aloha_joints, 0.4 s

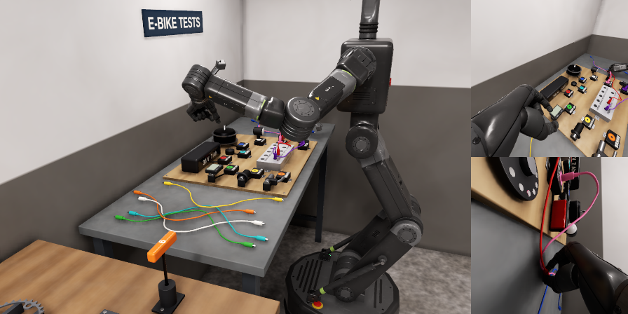R joints 35 78 -88 109 -39 -31 61, 388 -404 835, 53 -45 -72, 66 75 2, 0, tips 13 36 125, 16 57 126, 6 45 63, -10 41 56, -22 41 52. L joints 41 62 -15 76 107 -92 -14, 438 399 1113, -29 -49 -82, -87 50 1, 10, tips 15 -29 125, 15 -64 126, 6 -44 74, -10 -40 66, -21 -39 60. Torso joints 387. Base. Camera -69 1474 1421, 35 -87 -35, -93 -36 -2
[0.718, 1.088, -0.261, 1.331, 1.868, -1.608, -0.239, 0.11, 0.015, -0.029, 0.125, 0.015, -0.064, 0.126, 0.006, -0.044, 0.074, -0.010, -0.040, 0.066, -0.021, -0.039, 0.060, 0.602, 1.365, -1.527, 1.904, -0.673, -0.543, 1.071, 0.00, 0.013, 0.036, 0.125, 0.016, 0.057, 0.126, 0.006, 0.045, 0.063, -0.010, 0.041, 0.056, -0.022, 0.041, 0.052, 0.387, 0.000, 0.000, 0.000]

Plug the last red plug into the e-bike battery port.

[0.718, 1.088, -0.261, 1.330, 1.868, -1.608, -0.239, 0.11, 0.015, -0.029, 0.125, 0.015, -0.064, 0.126, 0.006, -0.044, 0.074, -0.010, -0.040, 0.066, -0.021, -0.039, 0.059, 0.753, 1.500, -1.492, 2.154, -0.159, -0.586, 0.716, 0.00, 0.019, 0.069, 0.110, 0.022, 0.025, 0.109, 0.006, 0.045, 0.063, -0.010, 0.042, 0.056, -0.021, 0.041, 0.051, 0.387, 0.000, 0.000, 0.000]
